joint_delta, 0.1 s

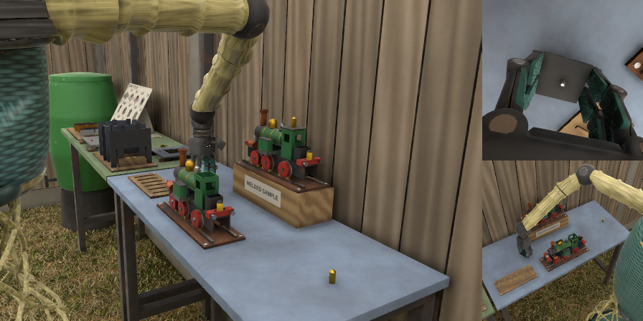R joints 95 2 50 77 -74 -53 -26, 769 137 48, 0 -1 -100, -100 -7 0, 57. Torso joints 794. Base. Camera -166 -903 484, 71 65 -26, 68 -73 2

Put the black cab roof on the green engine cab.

R538536497558501501526490 T502
